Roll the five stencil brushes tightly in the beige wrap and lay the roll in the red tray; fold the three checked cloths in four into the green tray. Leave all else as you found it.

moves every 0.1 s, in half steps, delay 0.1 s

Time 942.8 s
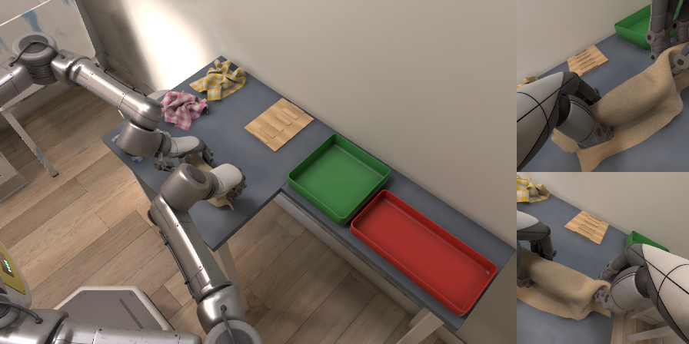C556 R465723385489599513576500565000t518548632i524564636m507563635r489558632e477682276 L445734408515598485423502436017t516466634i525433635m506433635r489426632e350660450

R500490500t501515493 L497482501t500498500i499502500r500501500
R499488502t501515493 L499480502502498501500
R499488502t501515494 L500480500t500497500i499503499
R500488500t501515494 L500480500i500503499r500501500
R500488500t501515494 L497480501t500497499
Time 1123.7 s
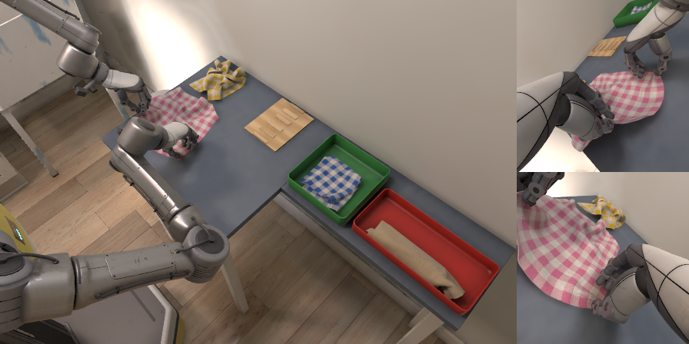C556 R426739432500600503556498583027t516532633i525575636m507575635r489576632e456710334 L395724462507600493402505481000t518455634i528442636m507444635r489449631e313608469

Rt498490501m500502500 Lt502477490
Rt499497501i500499500m499500500r500497500 Lt502477490
Rt500504500i500496500m500498500r500493500 Lt502477490
Rt501510499i500493499m500496500 Lt502477490
Rt501513497i499493498m500496499 Lt502477490
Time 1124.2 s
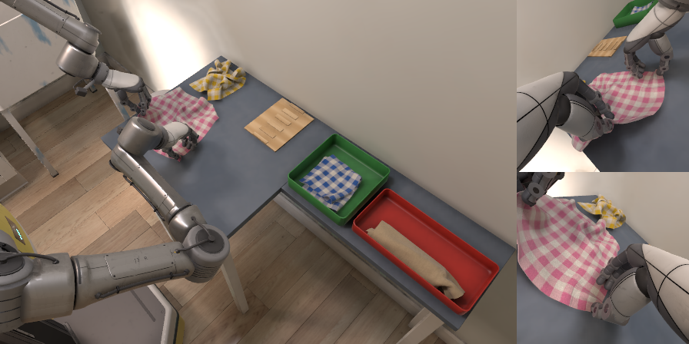C556 R426739432500600502556498583029t515529633i525574635m506575635r489572632e456710334 L395724462507600493402505481000t518455634i528442636m507444635r489449631e313608469

Rt501511497i499494498m500496499r500498500 Lt502477490
Rt500505499i500497499r500498500 Lt502477490
R501506496t499499501i500500501m500499501 Lt502477490
R500506496t498496502m500501501 Lt502477490
Rm500500501r500498500 Lt502477490
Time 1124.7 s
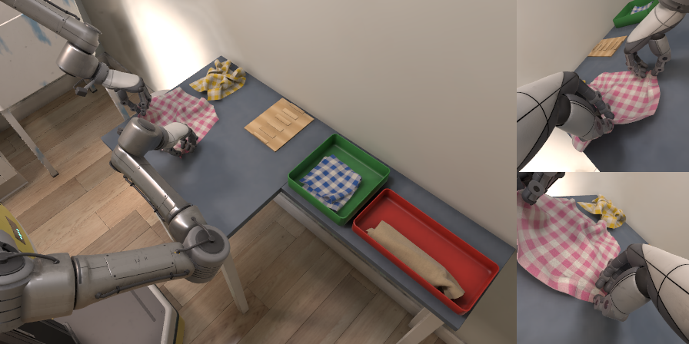C556 R426740432500600503556497583013t517540631i524567634m506570634r489568632e456710334 L395724462507600493402505481000t518455634i528442636m507444635r489449631e313608469

Rt499495502 Lt502477490
Ri501501501 Lt502477490
Rt499494502i501502501r500501500 Lt502477490
Rt499493502m500500501r500504500 Lt502477490
Rt498492502 Lt502477490
Rt499494502i500501501m500499501r500501500 Lt502477490
